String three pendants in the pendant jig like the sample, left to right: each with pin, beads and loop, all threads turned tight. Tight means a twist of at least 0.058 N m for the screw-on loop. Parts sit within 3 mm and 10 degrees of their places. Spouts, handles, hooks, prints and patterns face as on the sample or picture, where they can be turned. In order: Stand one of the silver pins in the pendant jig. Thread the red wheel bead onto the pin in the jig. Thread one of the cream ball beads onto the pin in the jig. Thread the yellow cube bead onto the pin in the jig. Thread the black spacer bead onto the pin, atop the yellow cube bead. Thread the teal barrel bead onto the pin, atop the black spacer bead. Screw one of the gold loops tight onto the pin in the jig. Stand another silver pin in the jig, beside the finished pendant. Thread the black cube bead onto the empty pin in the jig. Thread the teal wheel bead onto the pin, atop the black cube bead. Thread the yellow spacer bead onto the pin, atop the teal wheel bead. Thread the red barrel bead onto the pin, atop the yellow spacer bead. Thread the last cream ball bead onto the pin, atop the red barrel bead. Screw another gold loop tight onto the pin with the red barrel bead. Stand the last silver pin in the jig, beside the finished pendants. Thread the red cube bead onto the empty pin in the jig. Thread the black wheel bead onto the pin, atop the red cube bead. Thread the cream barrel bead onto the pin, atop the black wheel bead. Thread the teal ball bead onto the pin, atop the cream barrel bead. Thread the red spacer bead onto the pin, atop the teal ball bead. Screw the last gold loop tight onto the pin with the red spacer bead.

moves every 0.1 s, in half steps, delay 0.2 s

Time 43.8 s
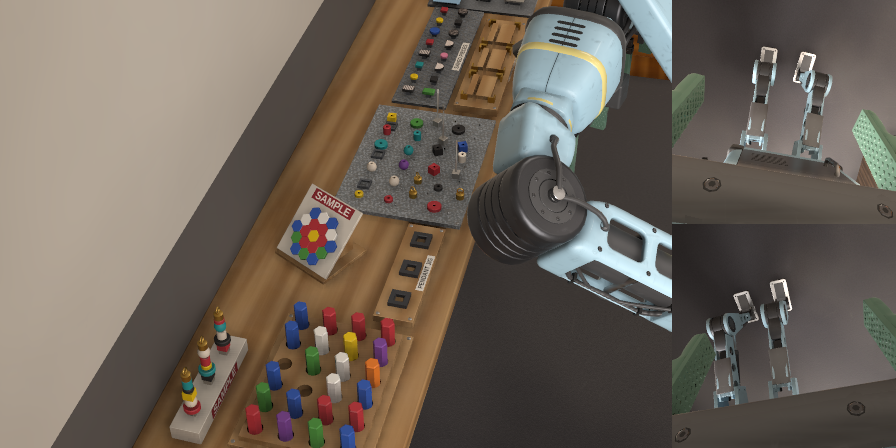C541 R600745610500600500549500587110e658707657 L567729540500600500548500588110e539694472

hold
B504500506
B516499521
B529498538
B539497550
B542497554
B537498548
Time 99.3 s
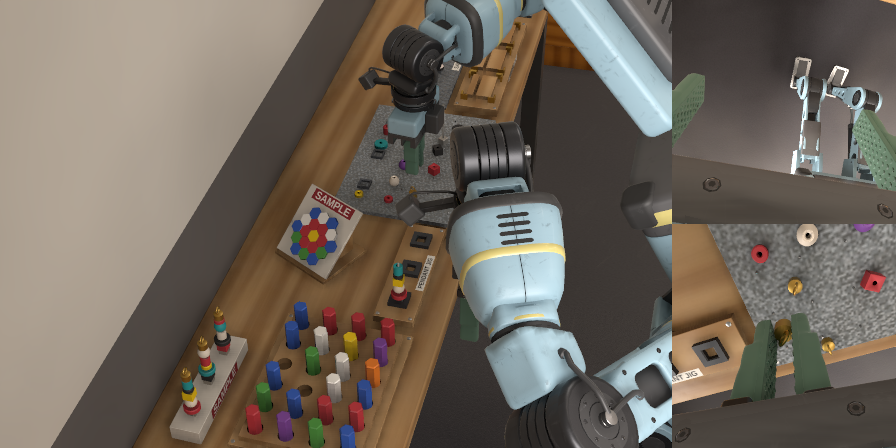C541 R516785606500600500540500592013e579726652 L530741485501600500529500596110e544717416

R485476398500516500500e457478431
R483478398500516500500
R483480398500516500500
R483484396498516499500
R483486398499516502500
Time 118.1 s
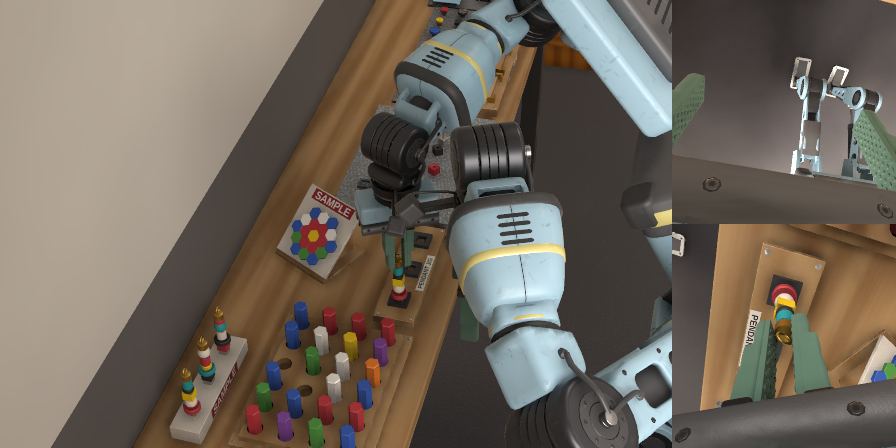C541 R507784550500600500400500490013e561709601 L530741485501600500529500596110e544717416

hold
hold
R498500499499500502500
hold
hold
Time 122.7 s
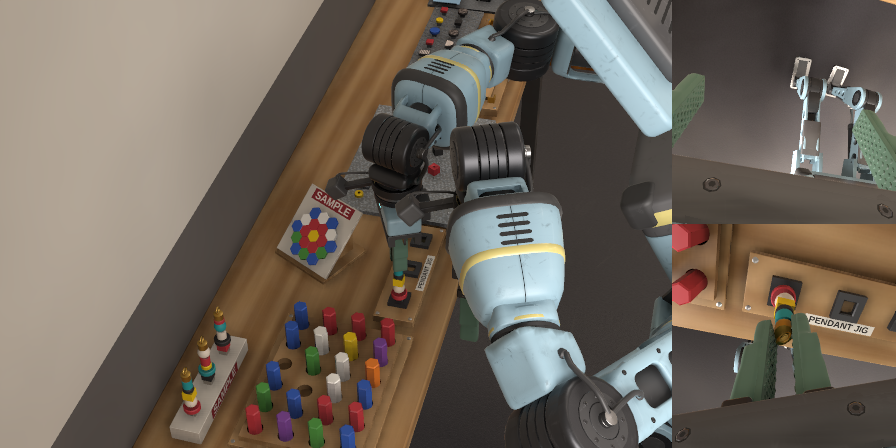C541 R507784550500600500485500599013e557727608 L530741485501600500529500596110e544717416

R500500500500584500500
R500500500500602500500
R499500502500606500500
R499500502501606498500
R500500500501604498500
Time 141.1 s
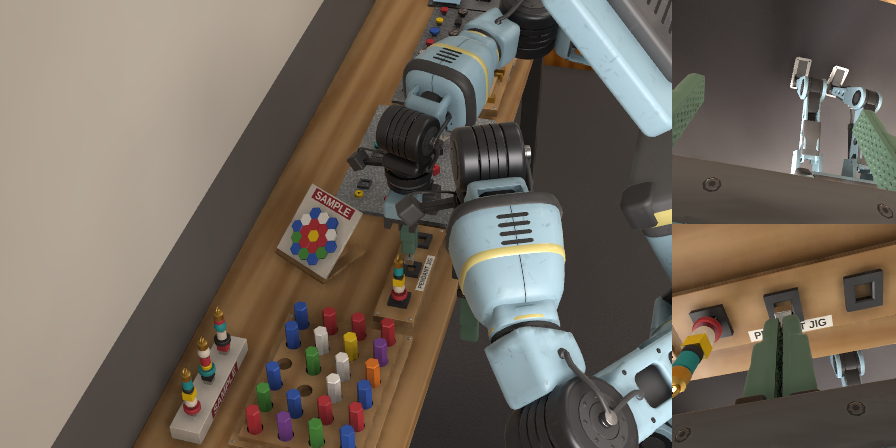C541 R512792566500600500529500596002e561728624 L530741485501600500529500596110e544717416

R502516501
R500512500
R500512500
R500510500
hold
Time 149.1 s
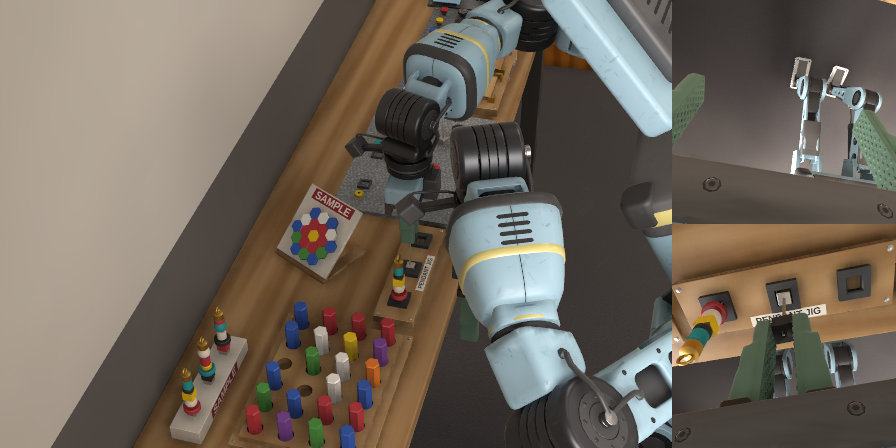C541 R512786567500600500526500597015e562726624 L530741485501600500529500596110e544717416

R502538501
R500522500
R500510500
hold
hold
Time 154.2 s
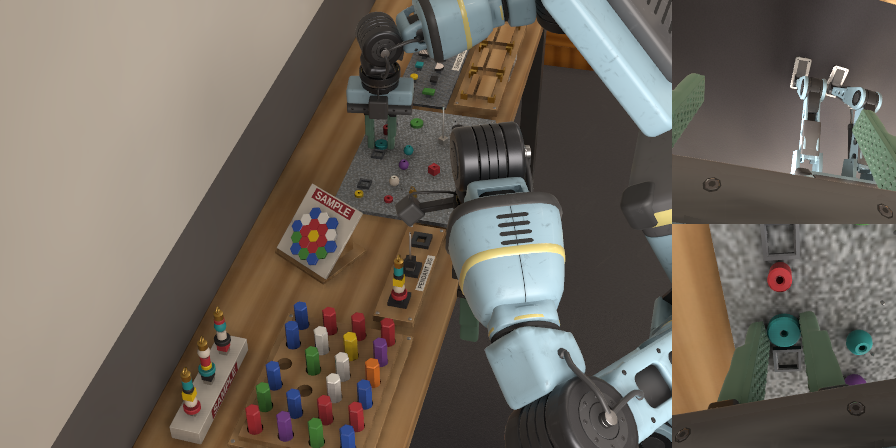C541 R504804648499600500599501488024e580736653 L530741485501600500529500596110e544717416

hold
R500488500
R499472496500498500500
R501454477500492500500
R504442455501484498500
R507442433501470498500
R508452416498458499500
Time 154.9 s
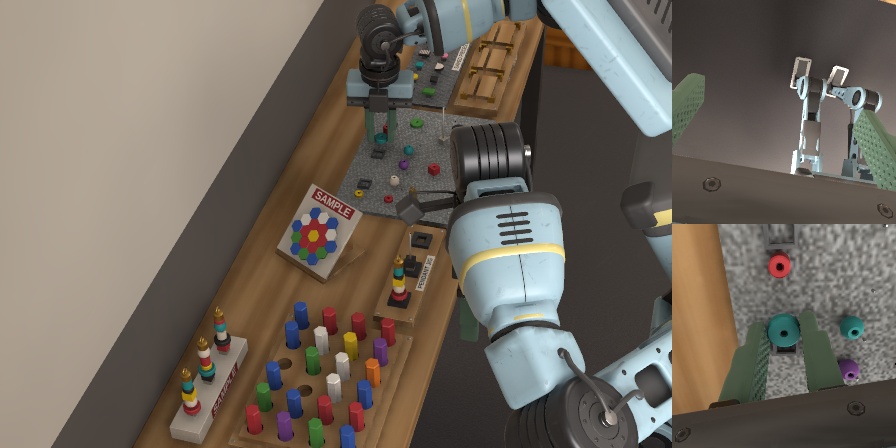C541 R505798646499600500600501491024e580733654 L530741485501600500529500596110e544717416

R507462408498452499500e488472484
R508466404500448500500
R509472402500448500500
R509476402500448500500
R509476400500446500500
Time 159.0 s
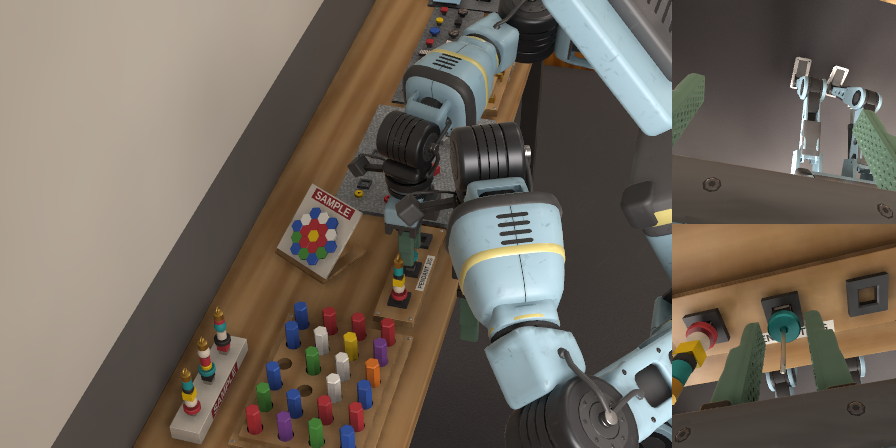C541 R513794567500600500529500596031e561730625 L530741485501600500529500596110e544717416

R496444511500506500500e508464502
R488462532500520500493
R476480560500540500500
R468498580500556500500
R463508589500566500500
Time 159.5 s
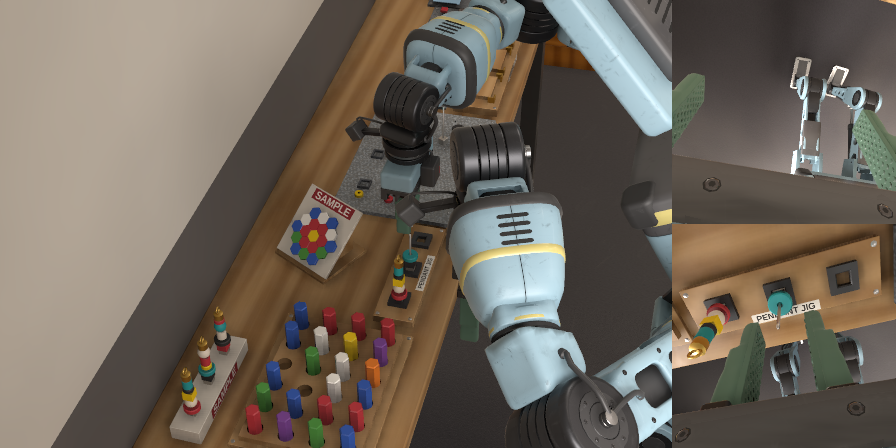C541 R511779570500600500536500593025e563722626 L530741485501600500529500596110e544717416

R463516593501570498500
R463522595500572500500
R464528591502572501500
R465532588502570501500
R467542582500568500500
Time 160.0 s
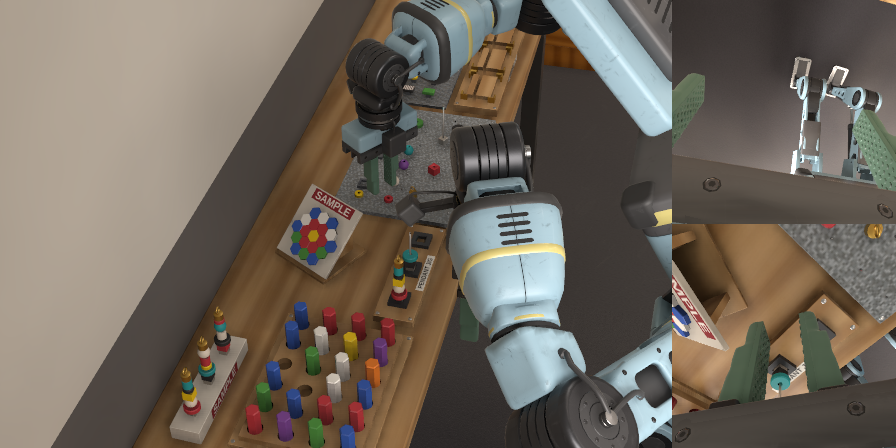C541 R502782594500600499584500555024e567724634 L530741485501600500529500596110e544717416

R472554567500562500500
R481552544500546500500
R491538520502524501500
R498522506502508501500
R501508498
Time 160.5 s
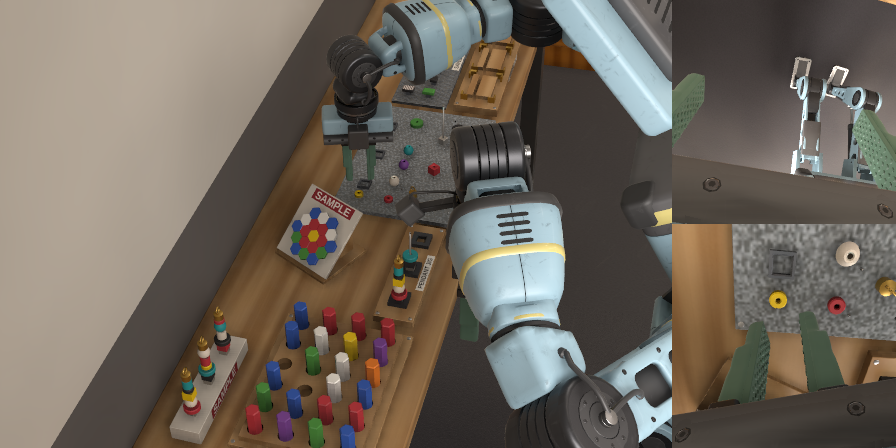C541 R494794614500600500600500499024e567731636 L530741485501600500529500596110e544717416

R500502500
hold
hold
R498508499
R497516501
R499526502
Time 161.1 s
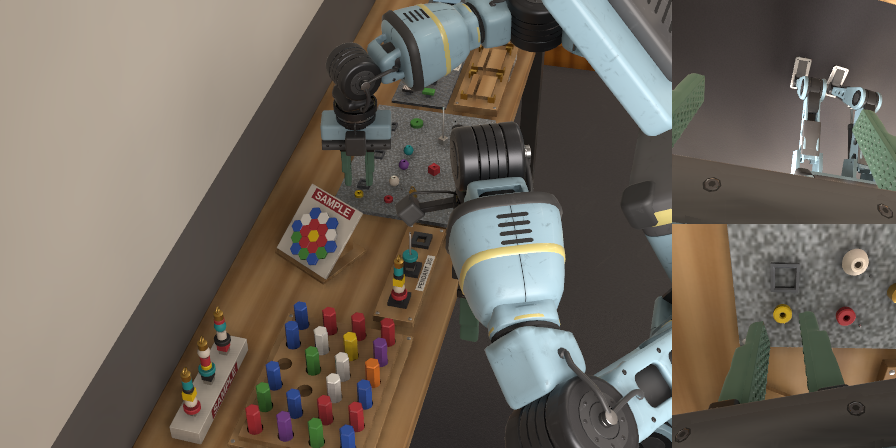C541 R494797615500600500600500495024e567733636 L530741485501600500529500596110e544717416

R499530502
R500524500e499502497
R500512500
R500504500
hold
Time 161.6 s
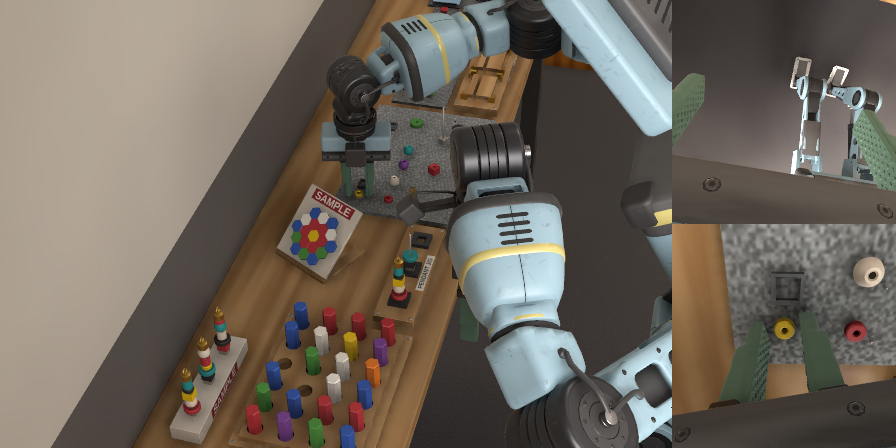C541 R494803615500600500600500495024e566735635 L530741485501600500529500596110e544717416

R500502500500502500486
R500500500
hold
hold
hold
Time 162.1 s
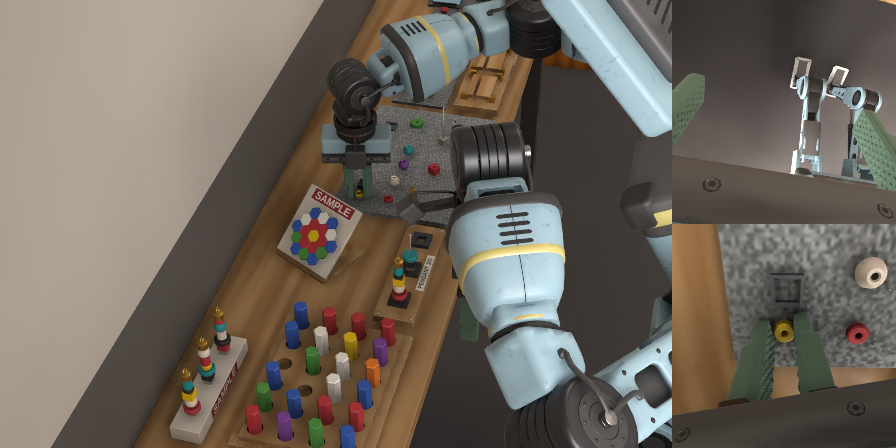C541 R494804615500600500600500495015e566735635 L530741485501600500529500596110e544717416

hold
R500486500
R501468496500496500500
R509446478500480500500
R517430455500462500500
R526430433500444500500
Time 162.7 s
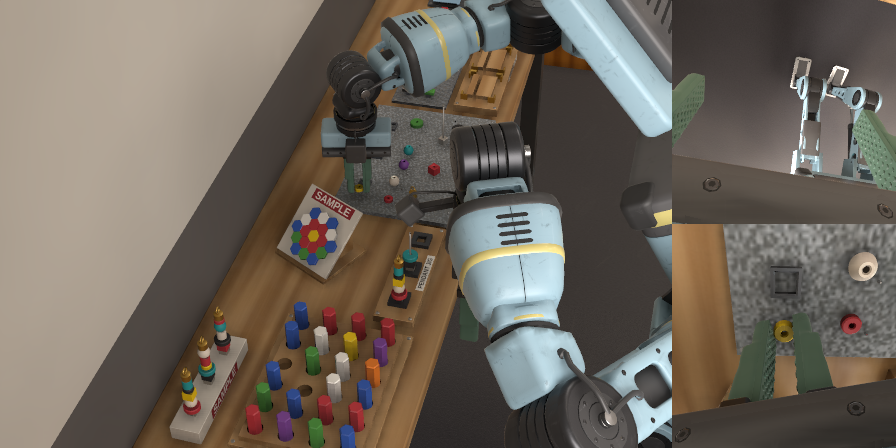C541 R494799614500600500600500498015e566734636 L530741485501600500529500596110e544717416

R533440418500430500500
R536452409498426499500
R537458405499426497500
R538462403500424500500
R538468403500426500500
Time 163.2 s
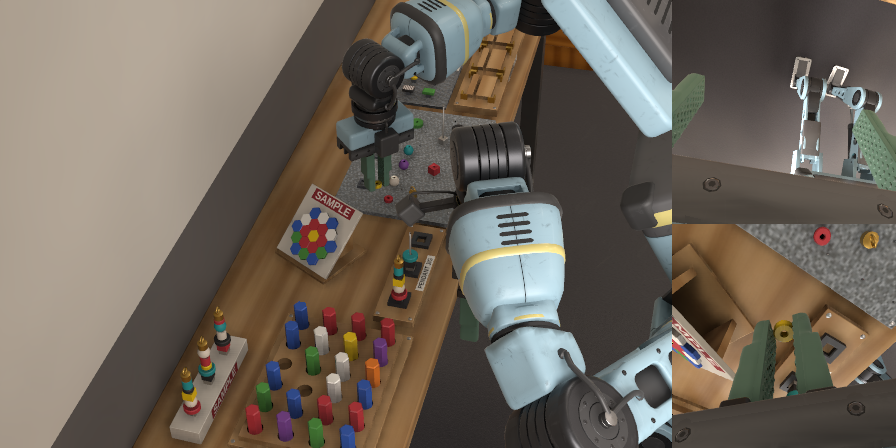C541 R502782593500600500584500555015e567724634 L530741485501600500529500596110e544717416

R537478407500430500500
R533488418500438500500e486488464
R522504446498458499500
R511516472498480499500
R502514492500494500500
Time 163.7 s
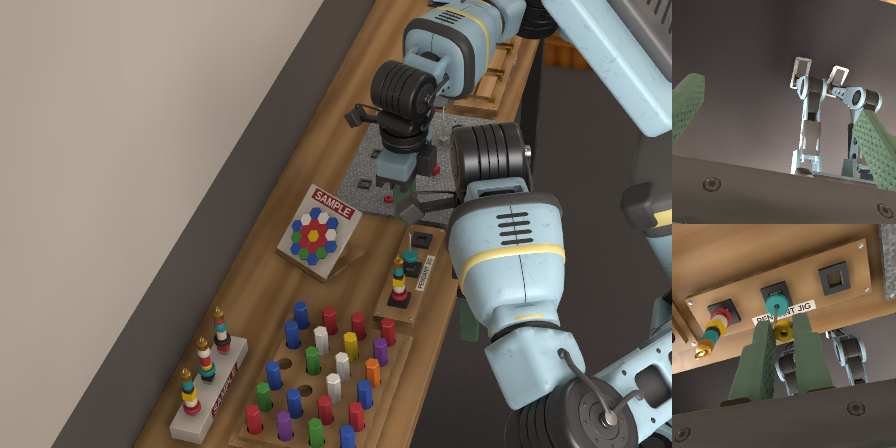C541 R511776569499600500534500594015e563720626 L530741485501600500529500596110e544717416

R501506498
hold
R500500500
hold
R500510500
R501522498
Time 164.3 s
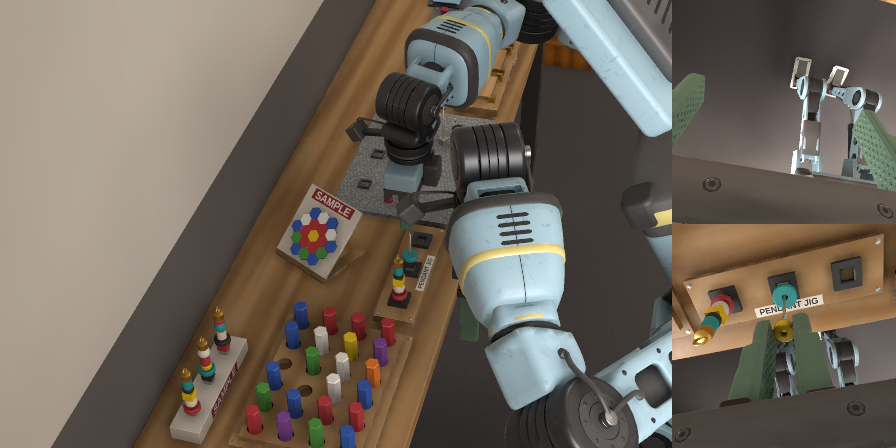C541 R512778567499600500529500596015e562721624 L530741485501600500529500596110e544717416

R501524498
R500520500
R500522500
R500526500
R500536500
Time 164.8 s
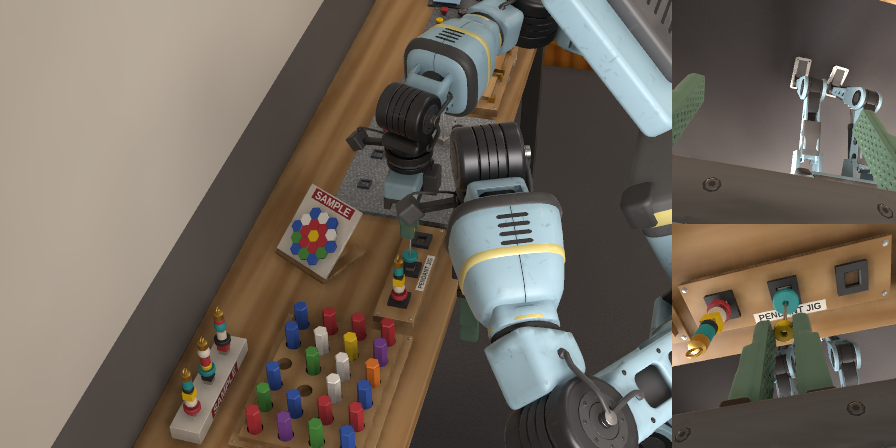C541 R512783566499600500529500596015e562724624 L530741485501600500529500596110e544717416

R500546500
R500540500
R500524500
hold
R500502500
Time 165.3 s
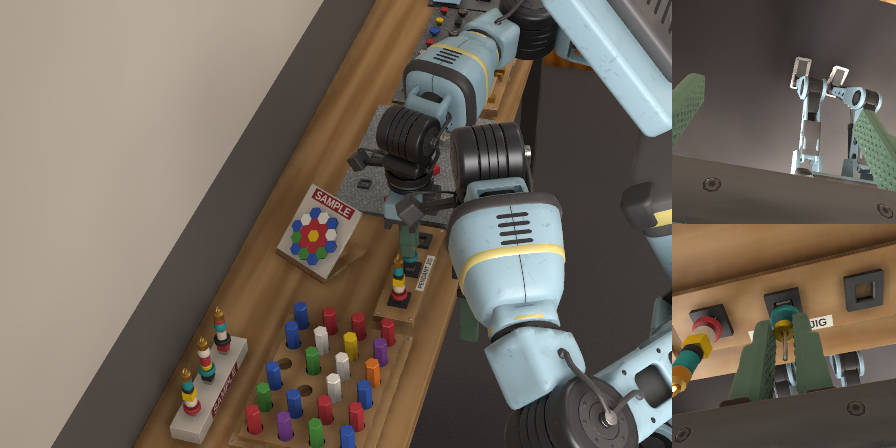C541 R512793566500600500529500596015e561729624 L530741485501600500529500596110e544717416

R500500500
hold
R500500500500500500510
R500500500500500500507
hold
hold
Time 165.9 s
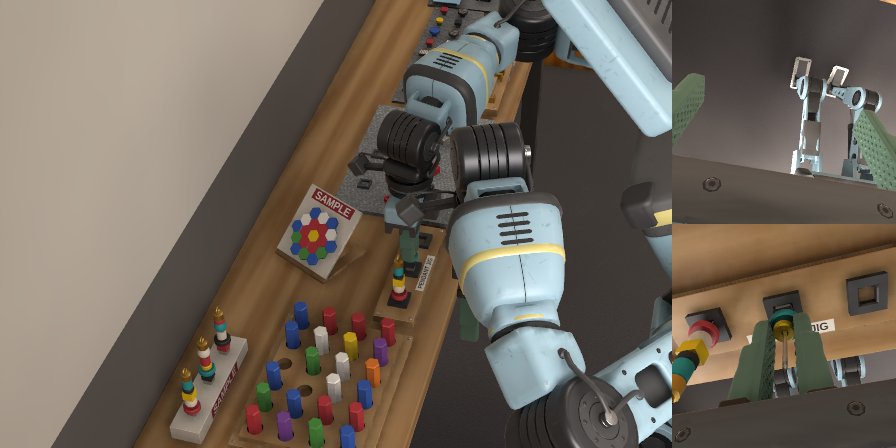C541 R512794566499600500529500596023e561730624 L530741485501600500529500596110e544717416

R500498500
R500488500
R500472500
R500450500
R499436502
R499440516
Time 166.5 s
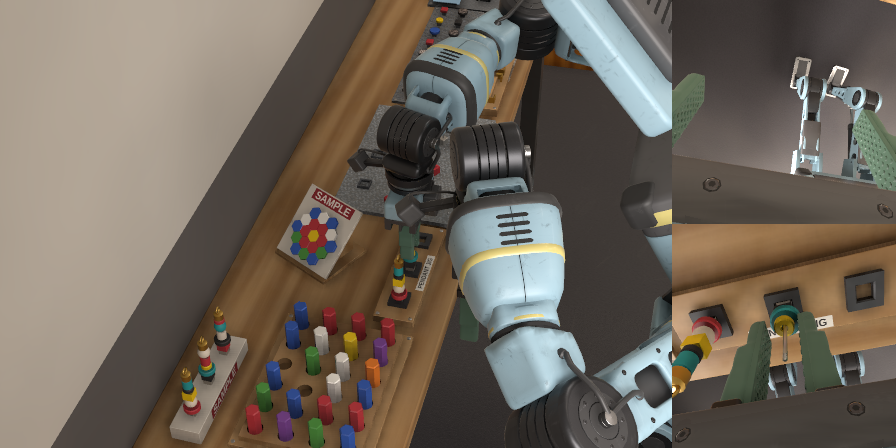C541 R512791566499600500529500596022e561728624 L530741485501600500529500596110e544717416

R499452535500502500500
R496468564498504499500e522482541
R494486590501506498500e529492554
R494498603501508498500e533498559
R492504603500510500500
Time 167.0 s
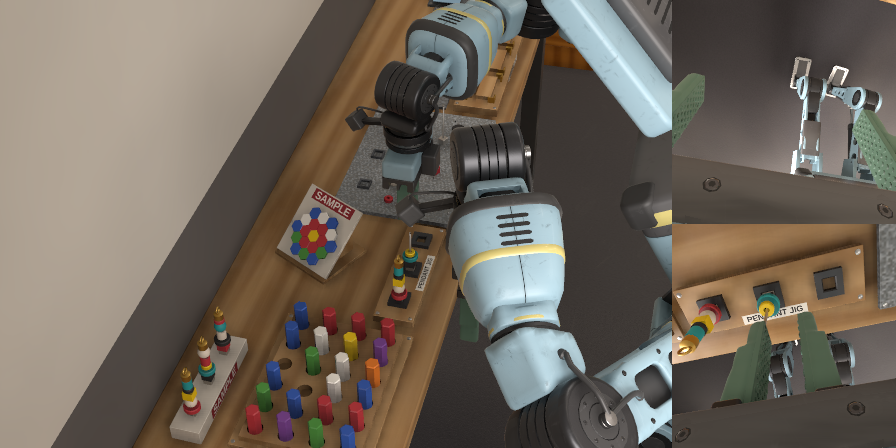C541 R512777574499600500531501595022e565721630 L530741485501600500529499596110e544717416

R494512603500510500500
R495514601500510500500
R493514605500510500500
R492514603500508500500
R493516601502510501500
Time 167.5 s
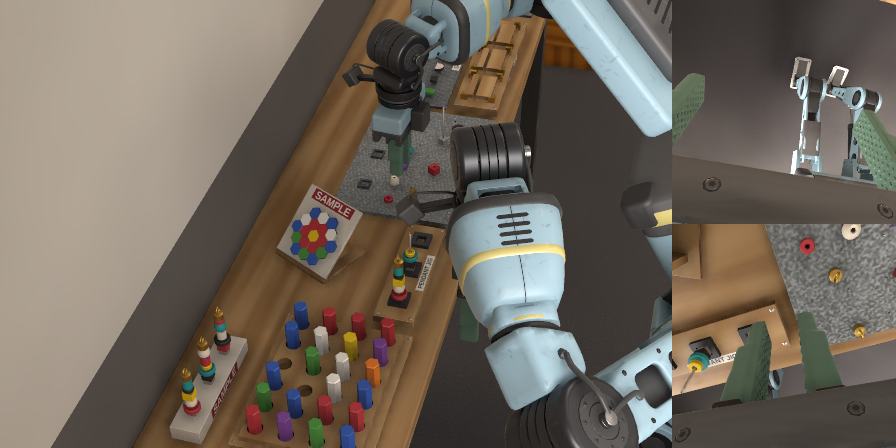C541 R510779603500600500539501592022e574723645 L530741485501600500529500596110e544717416

R493516601502510501500
R495516601500510500500e523506526
R495518601500510500500
R493524601500510500500
R493532594500508500500
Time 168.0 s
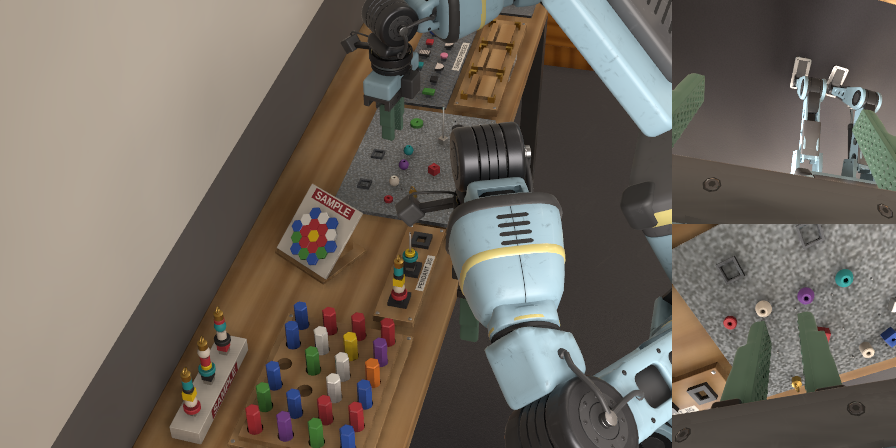C541 R509783631500600499547500588022e582727654 L530741485501600500529500596110e544717416

R496542585502508501500
R495546568502506501500
R497542541
R499532516
R499516504
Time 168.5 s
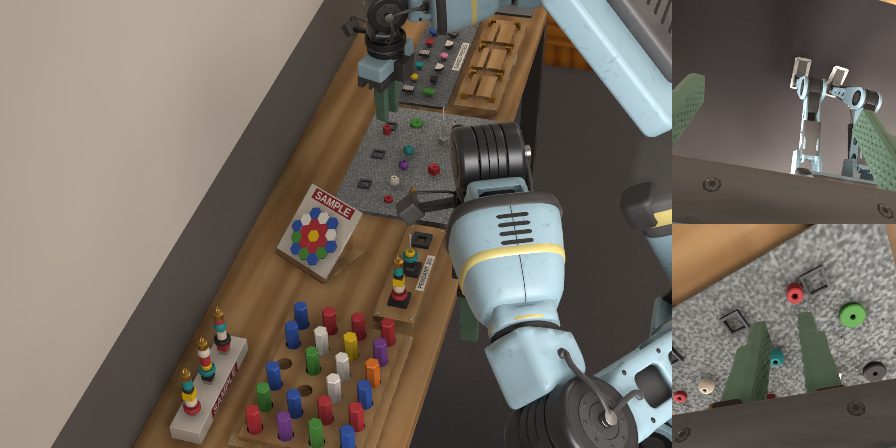C541 R507793655500600500554500584022e584733657 L530741485501600500529500596110e544717416

hold
hold
hold
R500500500
R500506500
R501518498
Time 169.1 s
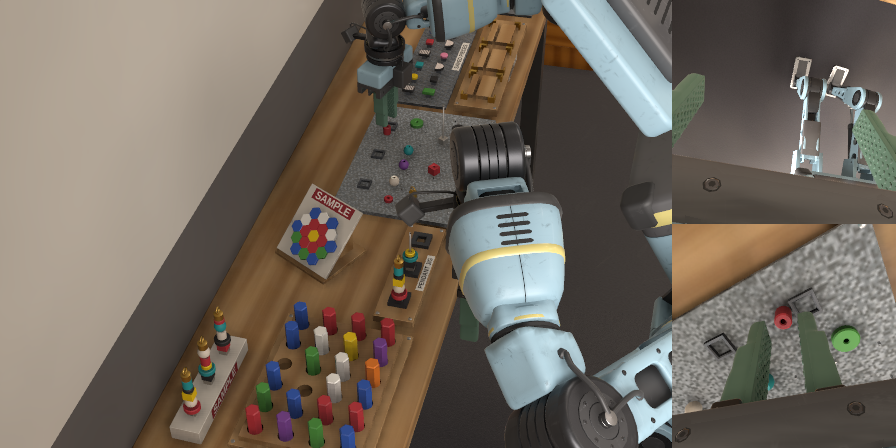C541 R507797658500600500554500584022e583735657 L530741485501600500529500596110e544717416

R501524498
R501522498
R500514500
R500506500
hold
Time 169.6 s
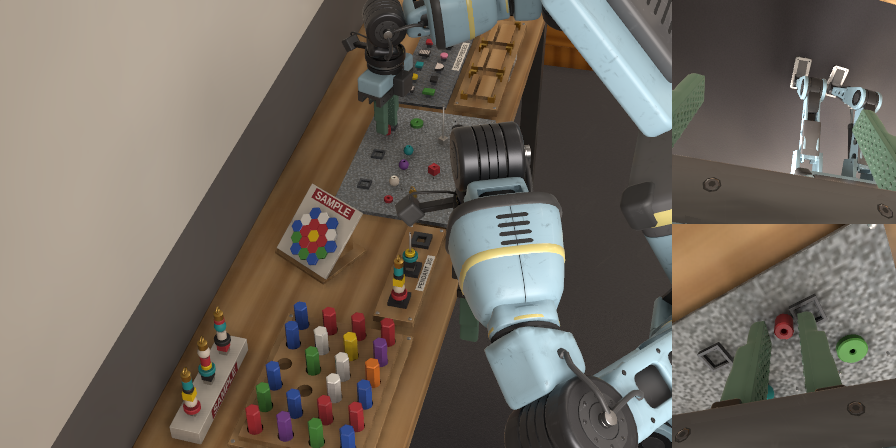C541 R507802657500600500554500584022e583737657 L530741485501600500529500596110e544717416

R500500500500502500488
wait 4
R500500500500500500496
hold
hold
R501486498
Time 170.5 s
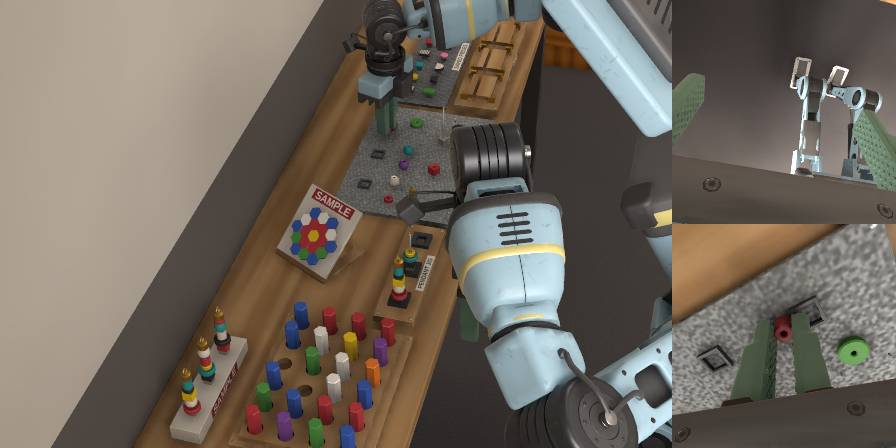C541 R507802657500600500555500584013e583737657 L530741485501600500529500596110e544717416

R500468494
R501450471500498500500
R503438444500496500500
R504442422500494500500e499464496
R506452405500492500500e493466489
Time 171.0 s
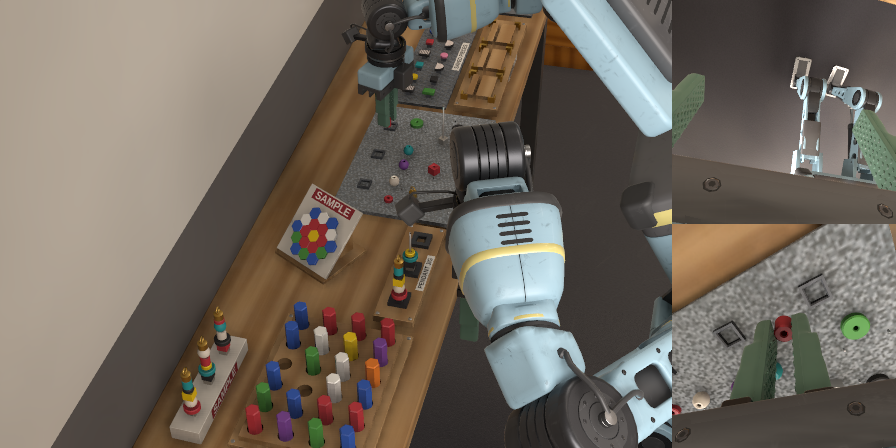C541 R508794653500600500554500584013e584734657 L530741485501600500529500596110e544717416

R508464397501490498500e485472482
R505468394498488499500
R507478393498488499500
R507476393498490499500
R506476391500490500500
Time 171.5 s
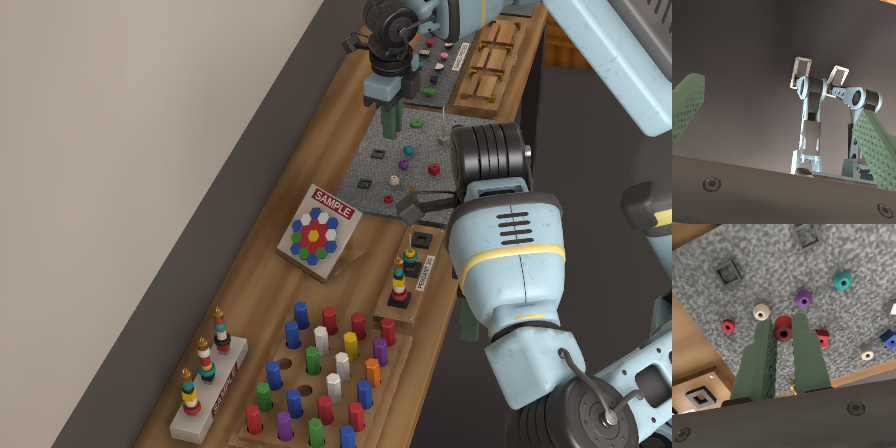C541 R509783626500600500546500589013e581726653 L530741485501600500529500596110e544717416

R506478391500490500500
R507480393500490500500
R507478393498490499500e468480450
R506480391498490499500e466482443
R505484392500490500500e464486436
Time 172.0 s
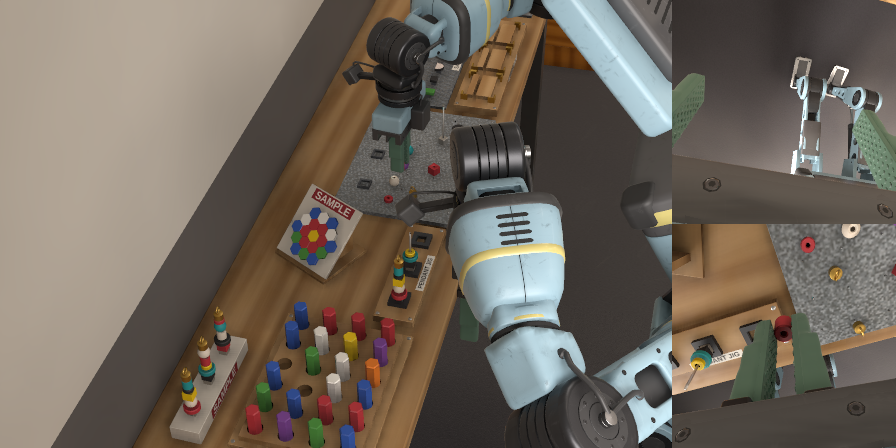C541 R511776596500600500537500593013e573723643 L530741485501600500529500596110e544717416

R505494399500490500500e468490437
R505502407500492500500
R504512436
R502518469
R501512490
